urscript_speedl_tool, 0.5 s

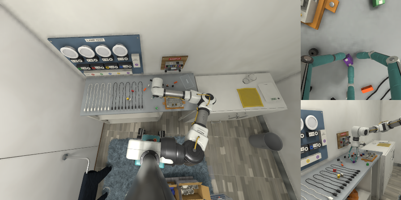R 43 1010 419, -3 100 9, -100 -3 0, 30, tips 0 -21 200, 18 11 199, -18 11 199. Base. Camera 1040, 0 94 34, 100 0 0

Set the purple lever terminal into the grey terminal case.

speedl(in_tool([0.001, 0.000, 0.007, 0.00, 0.00, 0.00]), a=5)
rq_move(223)
set_thumb([0.000, -0.001, 0.000])
set_index([-0.011, -0.006, 0.000])
set_middle([-0.003, 0.001, 0.000])
set_base([0.000, 0.000, 0.000])
